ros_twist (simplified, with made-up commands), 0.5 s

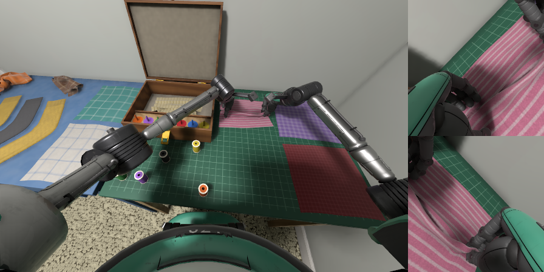R 586 -285 15, 0 3 -100, 99 15 0, 0, tips 14 38 125, 22 50 126, 4 54 124, -12 47 122, -28 49 109. L 598 -113 15, -2 -2 -100, -94 33 1, 42, tips 15 -18 125, 21 -75 126, 4 -75 125, -12 -75 122, -28 -78 109. Base. Head 0 48. Camera 131 0 483, 57 0 -82, 0 -100 0

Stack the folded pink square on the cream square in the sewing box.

right_twist: {linear: {x: 0.000, y: 0.000, z: 0.000}, angular: {x: 0.00, y: 0.00, z: 0.00}}
right_gripper: {position: 0.000}
right_thumb: {thumb_x: 0.000, thumb_y: 0.000, thumb_z: 0.000}
right_index: {index_x: 0.000, index_y: 0.000, index_z: 0.000}
right_middle: {middle_x: 0.000, middle_y: 0.000, middle_z: 0.000}
right_ring: {ring_x: 0.000, ring_y: 0.000, ring_z: 0.000}
right_little: {little_x: 0.000, little_y: 0.000, little_z: 0.000}
left_twist: {linear: {x: 0.001, y: 0.000, z: -0.001}, angular: {x: 0.00, y: 0.00, z: 0.00}}
left_gripper: {position: 0.029}
left_thumb: {thumb_x: 0.000, thumb_y: -0.014, thumb_z: 0.000}
left_index: {index_x: 0.000, index_y: 0.015, index_z: 0.000}
left_middle: {middle_x: 0.000, middle_y: 0.010, middle_z: 0.000}
left_ring: {ring_x: 0.000, ring_y: 0.012, ring_z: 0.000}
left_little: {little_x: 0.000, little_y: 0.013, little_z: 0.000}
cmd_vel: {linear: {x: 0.000, y: 0.000}, angular: {z: 0.000}}
head: {pan: 0.00, tilt: 0.00}
